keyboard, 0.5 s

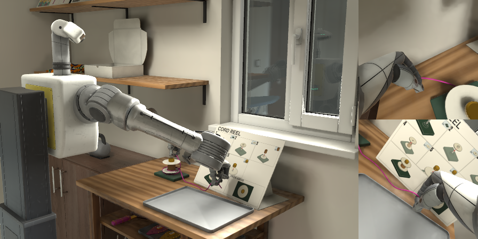R 162 608 1684, 0 100 0, 66 0 75, 0, tips 19 45 123, 20 55 123, 7 48 67, -11 47 60. L -23 603 2114, 13 98 -13, -69 -1 -73, 0, tips 19 -45 123, 20 -56 124, 7 -49 68, -11 -47 60. Base. Camera 673, 0 19 98, 100 1 0

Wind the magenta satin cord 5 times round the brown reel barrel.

R> w1 L> a60 f17 s8 k3 q4 l4
